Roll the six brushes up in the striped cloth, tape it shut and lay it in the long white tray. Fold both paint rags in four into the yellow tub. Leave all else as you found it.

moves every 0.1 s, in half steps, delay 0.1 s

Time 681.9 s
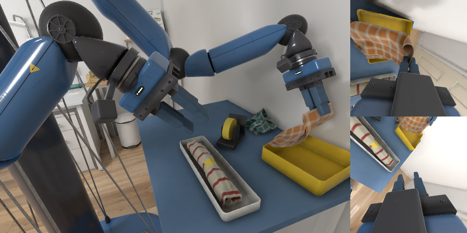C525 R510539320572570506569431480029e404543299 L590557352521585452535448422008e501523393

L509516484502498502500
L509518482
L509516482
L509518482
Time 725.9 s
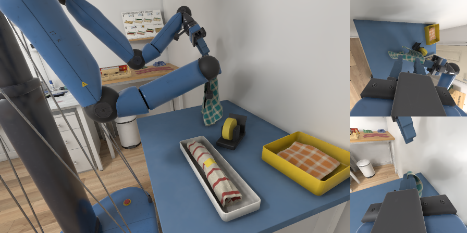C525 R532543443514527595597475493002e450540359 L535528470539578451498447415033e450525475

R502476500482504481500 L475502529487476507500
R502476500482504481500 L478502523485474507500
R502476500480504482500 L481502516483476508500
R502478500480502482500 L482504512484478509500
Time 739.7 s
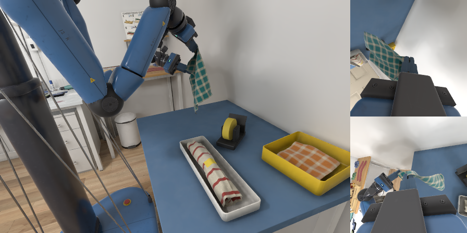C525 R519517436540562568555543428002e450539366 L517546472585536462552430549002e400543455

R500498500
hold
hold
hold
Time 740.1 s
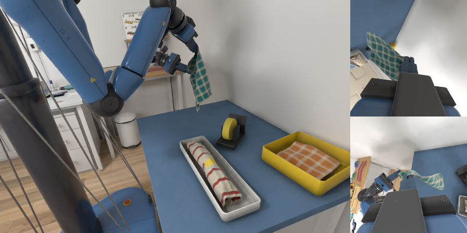C525 R519517436540562568555543428002e450539366 L517546472585536462552430550002e400543455

hold
hold
hold
hold
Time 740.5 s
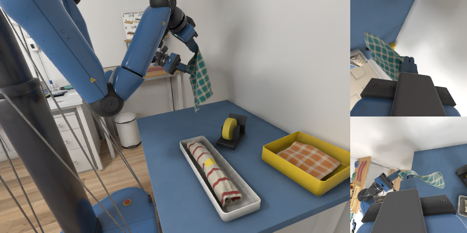C525 R519517436540562568555543428002e450539366 L518546472585536462552430550002e400543455

hold
hold
hold
hold
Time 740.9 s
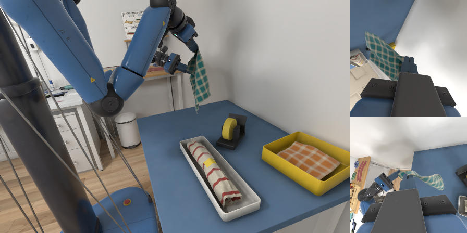C525 R519517436540562568555543428002e450539366 L518546472585536462552430550002e400543455

hold
hold
hold
hold
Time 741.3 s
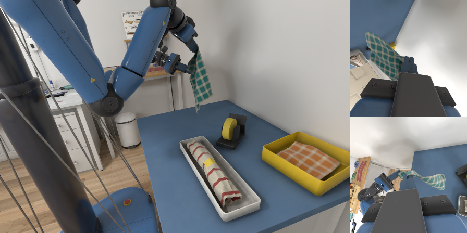C525 R519517436540562568555543428002e450539366 L518546472585536462552430550002e400543455

hold
hold
hold
hold
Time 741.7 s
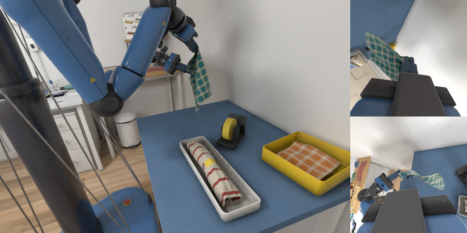C525 R519517436540562568555543428002e450539366 L518546472585536462552430550002e400543455

hold
hold
hold
hold
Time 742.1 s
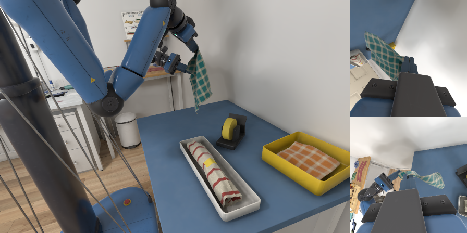C525 R519517436540562568555543428002e450539366 L518546472585536462552430550002e400543455

hold
hold
hold
hold
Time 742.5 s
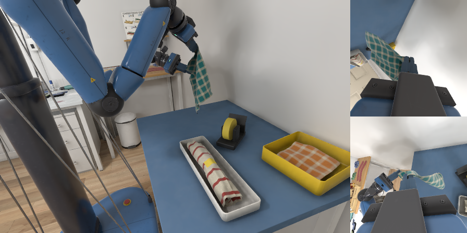C525 R519517436540562568555543428002e450539366 L518546472585536462552430550002e400543455

hold
hold
hold
hold
R496504499508506511500 L491494506508500500500
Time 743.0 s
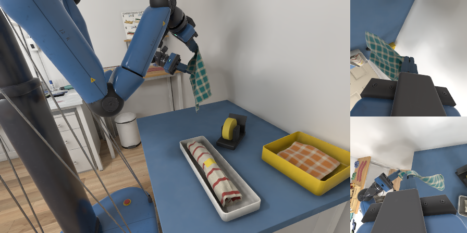C525 R519517436540562568555543428002e450539366 L518546472585536462552430550002e400543455

R491508498516512519500 L482490512516498501500
R491508496519514521500 L480488512518498500500
R489508496519512521500 L480488512516498501500
R491508498519512521500 L480490512517496503500
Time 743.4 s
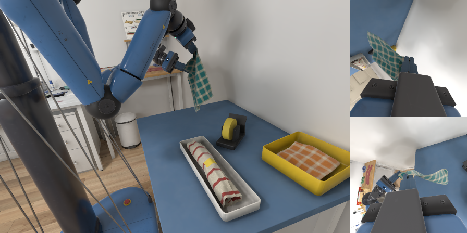C525 R518518436538560571545555429002e448540364 L515544474585540466551426543002e399543454

R492508500519512521500 L482490510517498503500
R492508500515510523500 L484490509515498503500
R489510498511508526500 L484490509513498503500
R490510500512506528500 L484490509511498506500
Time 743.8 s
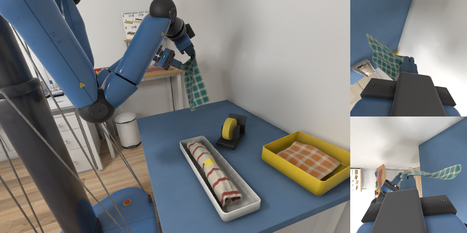C525 R516520436535556575528570435002e444541361 L510542476585545474552422535002e396543453

R490508500512506528500 L484492509511498506500
R489508498512506528500 L484492509511498506500
R489510498510504529500 L484490509511498506500
R490510500510504529500 L483490508511500506500
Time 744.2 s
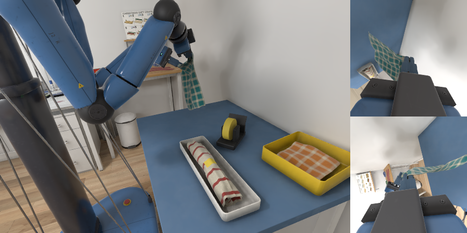C525 R513522435526556579508580440002e444541360 L507540478584551479555422529002e396543452

R490508500512506528500 L483490508511500506500
R490508500512506528500 L484490509511498506500
R490508500512506528500 L483490508511498506500
R492508500511506526500 L485490507511498504500
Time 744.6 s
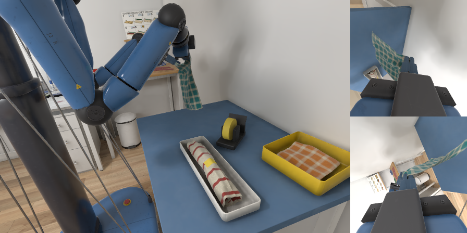C525 R511525435517554582488584447002e444541359 L503538480581556485558422522002e396543452

R492508500511506526500 L485490507511498504500
R490508500510506529500 L485492507511498506500
R490508500510506529500 L485492507511498506500
R492510500512506528500 L487490505511500506500
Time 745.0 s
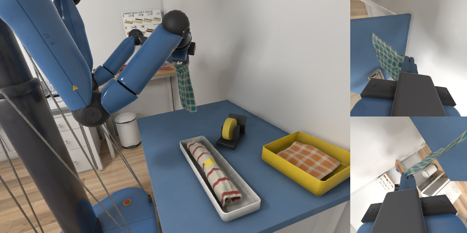C525 R509526435510550586467583456002e443542358 L499536482579560491561422517002e395543452

R492510500512506528500 L487490505511500506500
R492508500512506528500 L487490505511498506500
R492508500511506526500 L485490505511498506500
R494508499509506527500 L485492505511498506500
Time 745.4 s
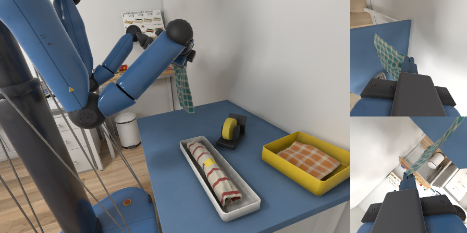C525 R507529435503543590447577465002e440542356 L496534483577564497564424511002e396543453

R494508499509506527500 L489492504511498504500
R496504501508504517500 L492494502
R498500500 L498498500502500502500
hold
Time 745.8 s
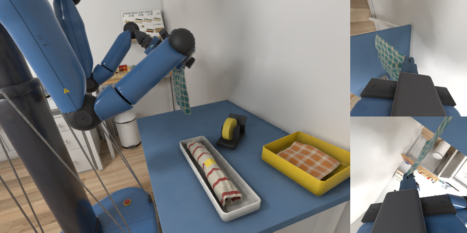C525 R506530435500537593433569472002e438542355 L494532484575567503566425506002e395543453

hold
hold
L498498500
hold
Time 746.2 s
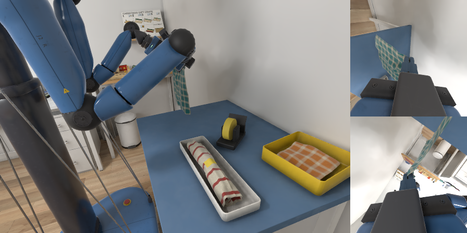C525 R506530435500537593433569472002e438542355 L494532484574567503567426506002e396543453

hold
hold
hold
hold
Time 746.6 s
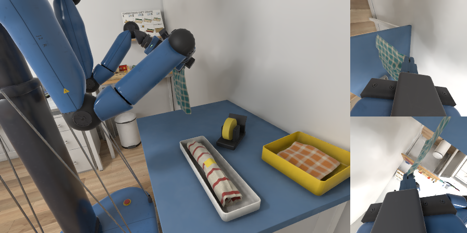C525 R506530435500537593433569472002e438542355 L494532484574567503567426506002e396543453

hold
hold
hold
hold
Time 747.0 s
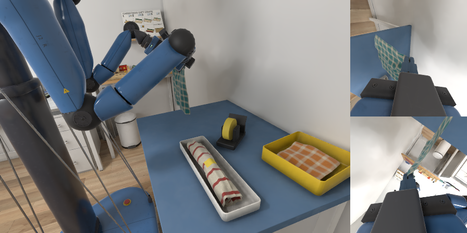C525 R506530435500537593433569472002e438542355 L494532484574567503567426506002e396543453

hold
hold
hold
R498514500499500504500 L498512502501500504500
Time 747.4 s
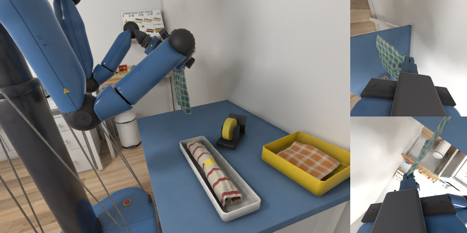C525 R506530435500537593433569472002e438542355 L494532484574567503567426506002e396543453

R498530502498502511500 L497524507501500506500
R498532502498502513500 L498528509502500508500
R498530502498502511500 L497528507502500508500
R498530502498504511500 L497526505502500508500
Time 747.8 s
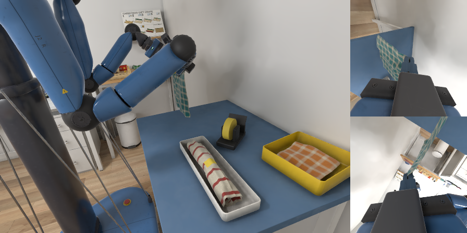C525 R506535436498538592429565472002e437542355 L493536485572570504570428506002e395543452

R496528503498504511500 L497524505502498508500
R498524500498502511500 L499522504501498506500
R502522500498502513500 L501522504501500506500
R509522502500504512500 L507522505
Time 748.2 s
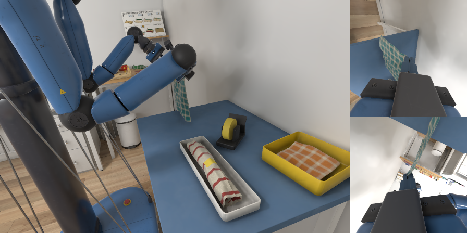C525 R505541436497539592423558473002e436543354 L493542487568573505573432506002e395543452

R515520505500504510500 L515518505501500504500
R520518506500504510500 L522518506499500504500
R524518507500506510500 L526518507
R526518507500506510500 L526518507500500502500
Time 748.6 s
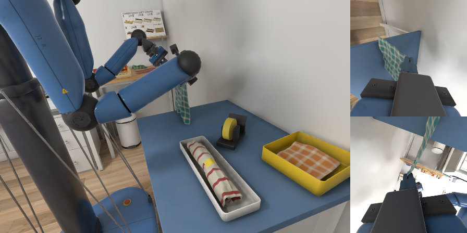C525 R509547437496539592417550475002e439542355 L497547488565576504576435506002e398543454

R526516507500504508500 L524518507501500504500
R524516505499502506500 L522518508
R522518506499502506500 L522518508500500502500
R522516506499504504500 L522518506
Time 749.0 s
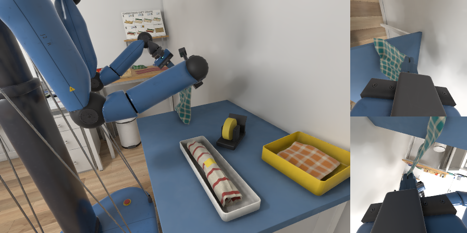C525 R514550439496539592414546477002e442542357 L502551489564577505577436505002e401543456

R520516506499504504500 L522518506499500504500
R520518506499502504500 L520518506
R522518506499502504500 L520518506500500502500
R522518506499502504500 L522516506500500502500
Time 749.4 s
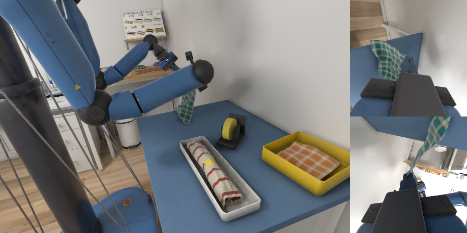C525 R519554440497539592412542479002e446541358 L506555491562579504578438506002e405543457

R522516506501502504500 L522518506501500504500
R522516506501502504500 L520518506
R522518506 L520518506500500502500
R522518506 L520520506498500502500
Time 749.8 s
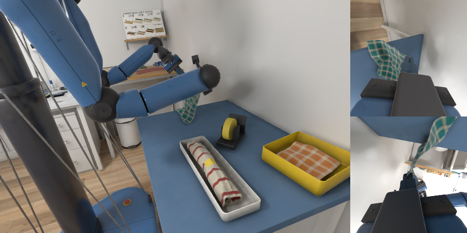C525 R523558442497539592410539480002e451540360 L511559492560580505579440506002e409543459

R520518506498500500500 L520520506
R520516506 L520518506500500502500
R520518506 L520518506
R522518506 L520518506500500502500
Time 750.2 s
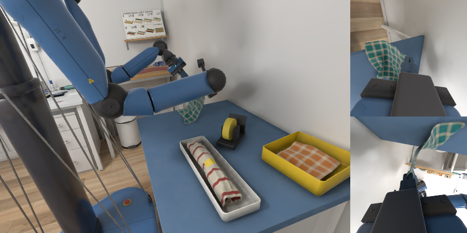C525 R528562443496540592410539480002e455538361 L516564494559581504580441506002e412542460

R519518504498502500500 L520520506
R519518504 L519520504
R520518506 L519518504500500502500
R520518506 L518520507
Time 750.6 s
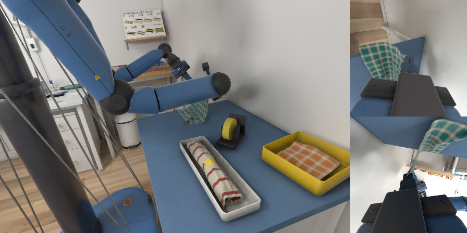C525 R533567445497540591410539480002e460536363 L520569495558581504581442506002e415542462

R519518504 L518520507
R511510502
R504502501498500500500
hold
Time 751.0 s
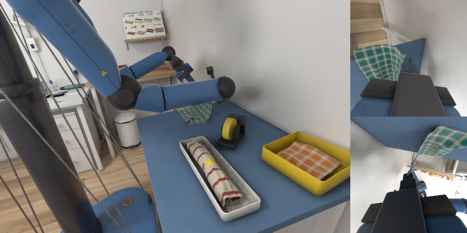C525 R536570446497540591410539480002e464534364 L524572496558582504581442506002e418541463

L500500500
L500500500
hold
hold
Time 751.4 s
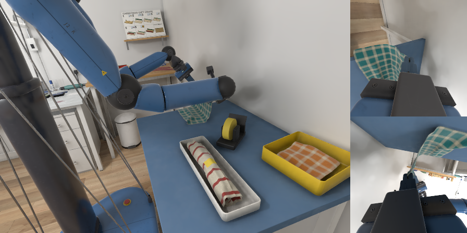C525 R536570446497541591410539480002e464534365 L524572496558582504581442506002e418541463

hold
hold
hold
R507500503 L509500502
R515502505498500500500 L517502505
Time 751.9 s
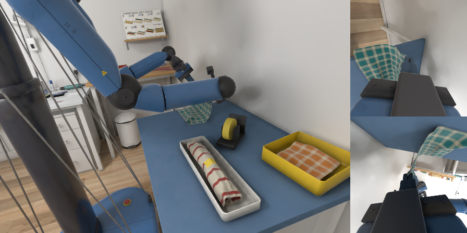C525 R537570446497541591410539480002e464534365 L524572496558582504581442506002e418541463

R519502504 L520502506500500498500
R519502504498500500500 L520502506499500496500
R520502506496500499500 L520502506
R518500507 L517502505502500498500
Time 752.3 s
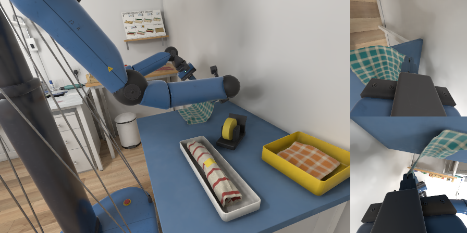C525 R541571447497542590410538479002e468532366 L529573498559581504580441506002e421540464

R517502505498500500500 L517500505502500498500
R519502504496500501500 L518500507500500498500
R519502504 L520502506499500496500
R517502505 L517502505
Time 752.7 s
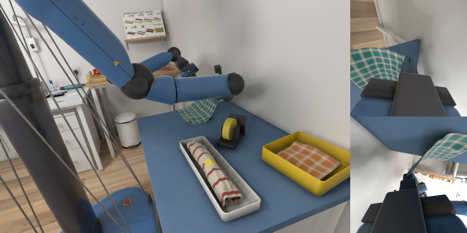C525 R545571448497545589410538478002e473529368 L533573499560580504579439506002e424539465

R511500502498500500500 L509500502
hold
hold
L500498500
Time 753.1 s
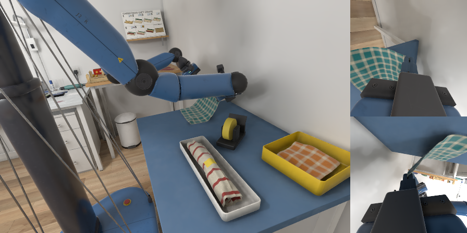C525 R547572449496546589410537477002e476526369 L535574499561579504579439506002e426539466

hold
L500500500
hold
hold
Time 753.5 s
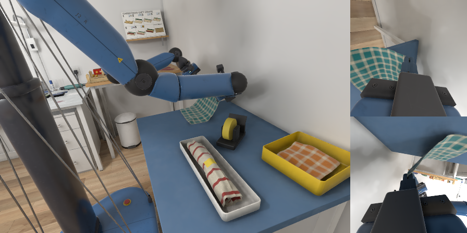C525 R547572449496546589410537477002e476527369 L535574499561579504579439506002e426539466

R487502497500496492500 L489500496
R476504493499490484500 L478502492502500498500
R472504491499488484500 L474504493
R474502491499488484500 L474504493500498498500
